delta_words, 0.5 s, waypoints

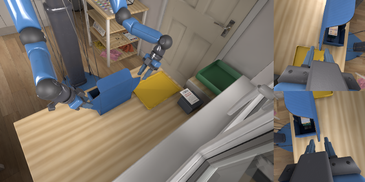R -152 634 384, 42 85 32, 62 -1 -79, 33. L 121 634 597, -41 85 -34, -62 1 78, 34. Base. Camera 834, 11 79 60, 99 -14 0

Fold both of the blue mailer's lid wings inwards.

R right 18 down 37 away 17 tipnear 1 close 1 L left 20 down 38 near 12 tipnear 1 close 4 B500500500
